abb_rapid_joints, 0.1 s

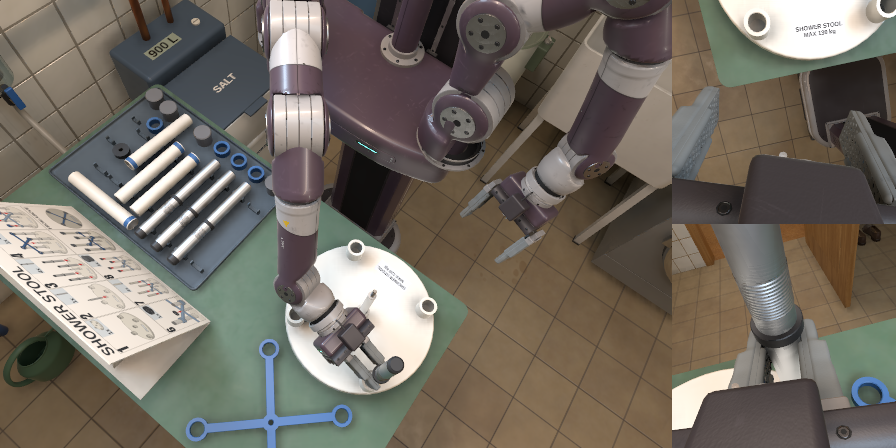R joints -41 76 8 66 -56 -50 25, 448 334 139, 11 93 -34, 99 -12 0, 24. L joints 92 -9 37 137 43 33 -154, 139 342 239, 37 -15 -92, -37 -93 0, 94. Torso joints 823. Base. Camera 618 258 968, -39 -18 -90, -60 79 10
T_ROB_R: MoveAbsJ [-40.8,76.0,8.3,66.3,-55.5,-50.4,25.3], vmax, fine, tool0;
T_ROB_R: g_MoveTo 23.9;
T_ROB_L: MoveAbsJ [91.7,-9.0,36.8,137.1,43.3,32.5,-153.7], vmax, fine, tool0;
T_ROB_L: g_MoveTo 94.0;
Set_torso [822.6];
Set_base [0.0,0.0,0.0];

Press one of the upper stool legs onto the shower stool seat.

T_ROB_R: MoveAbsJ [-40.7,76.1,8.1,66.2,-55.8,-50.3,26.1], vmax, fine, tool0;
T_ROB_R: g_MoveTo 0.0;
T_ROB_L: MoveAbsJ [91.8,-8.9,37.0,137.0,43.5,32.4,-153.9], vmax, fine, tool0;
